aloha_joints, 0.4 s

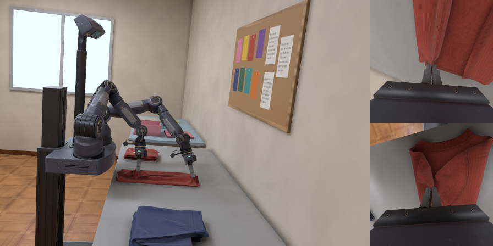R joints -84 82 -52 111 49 45 5, 318 -5 60, 0 -27 -96, 0 96 -27, 4. L joints 3 74 25 70 127 -28 -138, 637 -22 50, 31 -37 -87, 8 93 -37, 2. Torso joints 584. Base. Camera 371 -1739 642, 11 98 -16, 99 -9 10
[0.047, 1.290, 0.444, 1.224, 2.222, -0.480, -2.406, 0.02, -1.459, 1.426, -0.912, 1.946, 0.850, 0.778, 0.096, 0.03, 0.584, 0.000, 0.000, 0.000]

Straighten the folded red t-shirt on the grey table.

[0.120, 1.342, 0.486, 1.217, 2.223, -0.434, -2.467, 0.00, -1.465, 1.518, -0.891, 1.882, 0.869, 0.794, 0.143, 0.06, 0.585, 0.000, 0.000, 0.000]
